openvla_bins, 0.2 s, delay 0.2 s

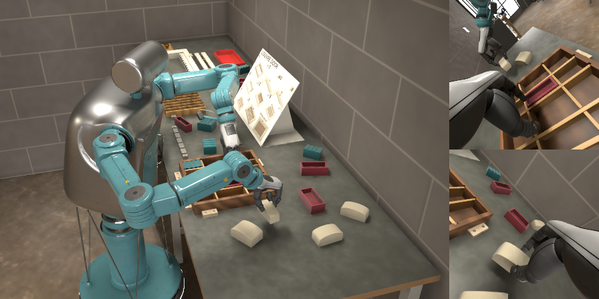R 134 171 1422, 5 83 56, 91 -27 31, 16, tips 15 25 124, 16 68 126, 6 45 64. L 18 43 1640, 1 86 51, -35 -48 81, 30, tips 15 -16 125, 15 -78 126, 6 -44 74. Base. Camera 978, -2 -86 -52

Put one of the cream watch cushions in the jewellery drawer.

127 115 151 129 102 113 2 128 128 128 128 128 128 128 128 128 133 100 165 129 110 117 120 128 128 128 128 128 128 128 128 128 128 128 128
